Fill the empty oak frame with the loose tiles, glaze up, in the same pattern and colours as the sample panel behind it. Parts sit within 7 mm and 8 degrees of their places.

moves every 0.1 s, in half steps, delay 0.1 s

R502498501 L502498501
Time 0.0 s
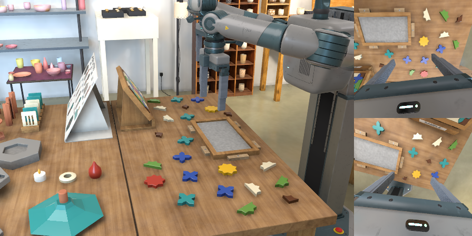C523 R532612658500600500463500593128e528556742 L531615546500600500537500407128e607559508

R502496501 L502496501
R502488501e499494497 L502490501e497494503
R502478501e499482497 L502478501e497482503
R503466499e499470497 L503466499e497470501
R504456500e497460497 L504454500e497460503
R504446500e497452497 L504444500e497452503
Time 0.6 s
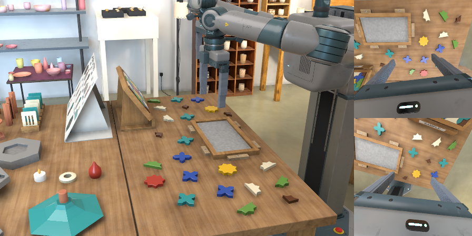C523 R532607658500600500463500593128e528552742 L531611546500600500537500407128e607554508

R502434501e499444497 L502434501e496444505
R502436501e499444497 L502436501e494444504
R502436501e499444497 L502436501e494444504
R502440501e497446497 L502440501e495446502
R502442501e497446497 L502442501e495446502
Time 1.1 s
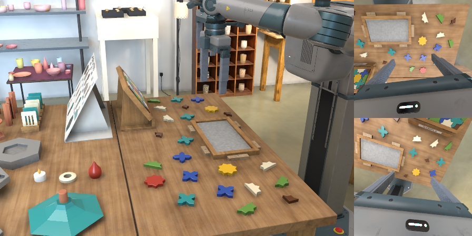C523 R533595658500600500463500593128e529540742 L531599546500600500537500407128e607543508

R502442501e497444497 L502442501e495444502
R502438501e499442497 L504438502e497442503
R502442501e499446497 L504442502e497446503
R502444501e499448497 L504444502e497450503
R504448502e497450497 L502446501e495452502
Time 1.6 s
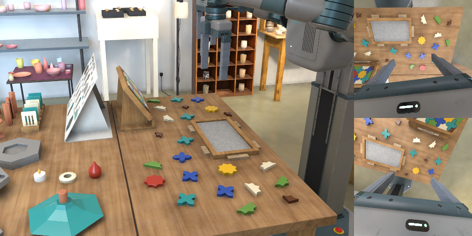C523 R532584658500600500463500593128e529529742 L531587546500600500537500407128e607532508

R503444499e497448497 L502444501e495448502
R503440499e497444497 L502440501e495444502
R503438499e499442497 L502438501e497442503
R504440502e499446497 L503440499e497444503
R504444502e499448497 L503444499e497448503
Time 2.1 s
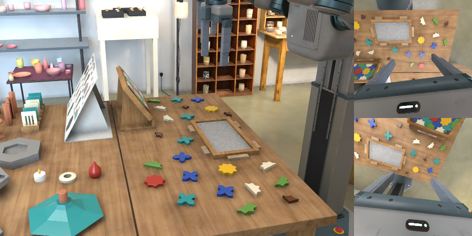C523 R532573658500600500463500593128e529517742 L531576546500600500537500407128e607520508

R502448501e497452497 L504448502e495452502
R502446501e497450497 L504446502e495450502
R502442501e497448497 L504442502e495446502
R504440502e499444497 L502440501e495444502
R504440502e499444497 L502440501e495444502
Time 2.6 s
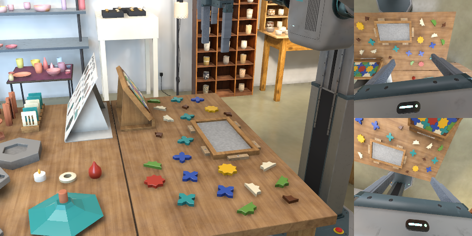C523 R532562658500600500463500593128e528507742 L531565546500600500537500407128e607510508

R504440502e499444497 L502440501e495444502
R503440499e497444497 L502440501e495444502
R503442499e497444497 L502442501e495444502
R503448499e497446497 L502448501e496446500
R502456501e496452498 L504456500e496454500
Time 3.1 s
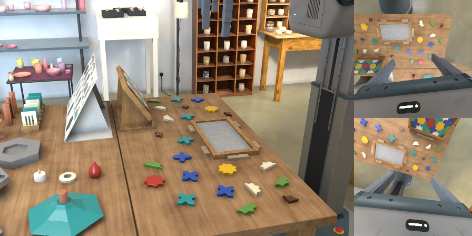C523 R532550658500600500463500593128e528495742 L531554546500600500537500407128e607498508

R504468502e498466499 L504466500e497466501
R504480502
hold
hold
hold
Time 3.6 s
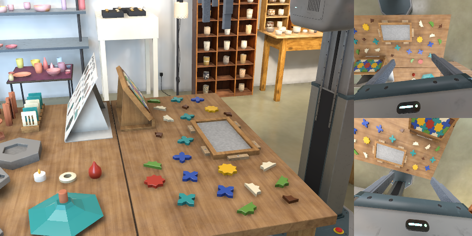C523 R532547658500600500463500593128e528491742 L531550546500600500537500407128e607493508

hold
hold
B504503498
B513510492
B525519485
B535526480
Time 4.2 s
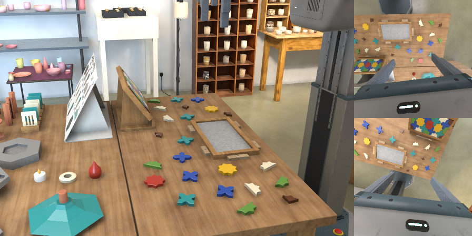C523 R530546657500600499465500594128e527491740 L527549545500600499535500406128e600493503

B541531476
B544533474
R504496499 B543532475
B538529478
B530523482
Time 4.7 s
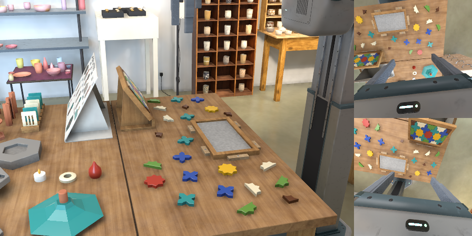C523 R514547643501600500474500596128e520490728 L500551532501600500526500404128e572493486

B520514488
B508505495
hold
hold
hold
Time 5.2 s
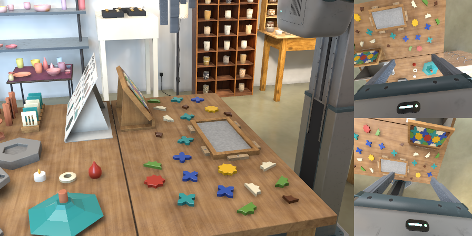C523 R512546643500600500476500597128e519490726 L496549532500600500524500403128e565493483

hold
hold
R497500495
hold
hold
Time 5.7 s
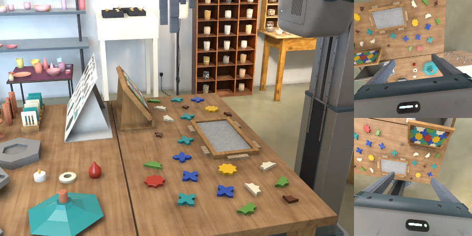C523 R511547642500600500476500597128e518490726 L495550531500600500524500403128e565493483

hold
hold
hold
hold
R494526498500498500460 L521516491500508500460
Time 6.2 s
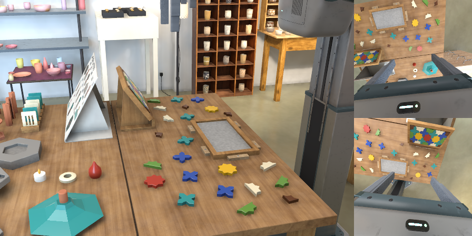C523 R511546642500600500476500597128e519490726 L495550531500600500524500403128e565493483

R487556501500494500460 L544534483500518500460
R477602502500490500460 L576562471500532500460
R468634502500488500473e484578500 L600582460500544500460
R460660502500486500500e484590500 L618600453500552500460
R458670501499484502500e486592498 L627608449500556500479
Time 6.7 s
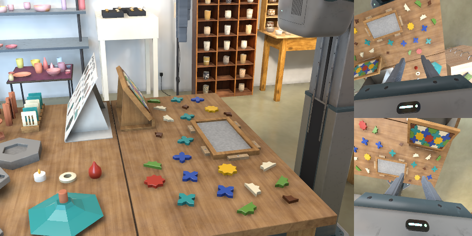C523 R506566642501600500470500595061e516502726 L509562525500600499503499400046e576501472

R456676501499484502500e487594494 L632612448502556499500
R456678503499484502500 L634612449501556498500
R456678503499484502500 L634612449501558498500e616558438
R453678504499484502500 L634612449501558498500
R453678504499484502500 L634612449501558498500
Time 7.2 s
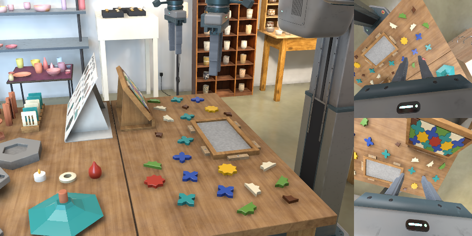C523 R497601642501600500460500591061e514520724 L535585515500600500464500407035e599513458

R456680503499484502500 L633612451500558500500
R464682503499486502500 L631612450500558500500
R472682503499490504500 L631610450500558500500
R482682504499494504500 L632612448500558500500
R489676503499496504500 L632612448500558500500
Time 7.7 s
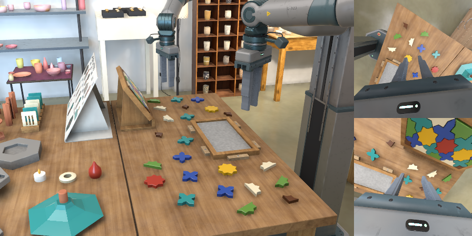C523 R490637643501600500452500588061e514539718 L560608504500600500431500428035e625522452

R493652502 L631612450500558500500
R496620501499498502500 L629614452500556500500
R498578501 L613626458500548500500
R500546500 L592642467500540500500
R501524502 L564656476500528500500
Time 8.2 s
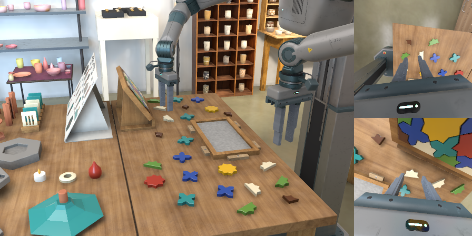C523 R489660643501600501451500587061e515552712 L584633495500600501410500457035e646525451

R500514500 L541658486498518499500e454548502
R499510502e497506495 L524640494
R499508502e495502495 L513612499
L506574500500502500500
L506542502
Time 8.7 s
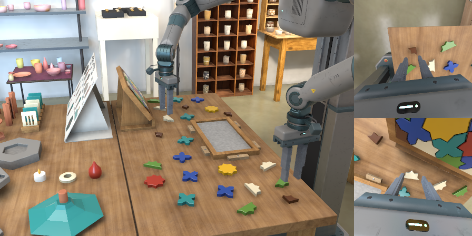C523 R489663643500600500451500587061e515553712 L589659493500600500407501464035e637535452

L504522501
L501512502
L499508502
L499506502
hold
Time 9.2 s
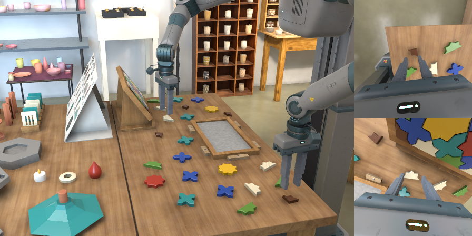C523 R489663643500600500451500587061e515553712 L589663493500600500406501465035e635536452

hold
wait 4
R503498503 L503496505
hold
hold
R503498503 L501496502
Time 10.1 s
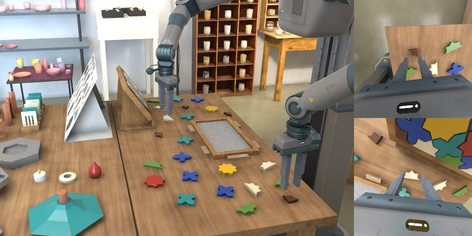C523 R489663643500600500451500587061e515553712 L589663493500600500406501465035e635536452

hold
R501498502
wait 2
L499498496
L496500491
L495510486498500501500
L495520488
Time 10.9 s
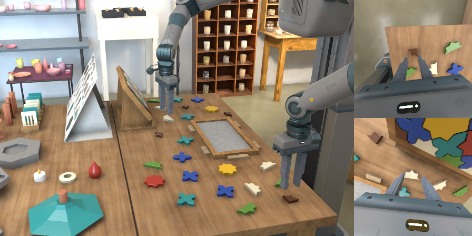C523 R489663643500600500451500587061e515553712 L589663492500600500407501464035e635536452

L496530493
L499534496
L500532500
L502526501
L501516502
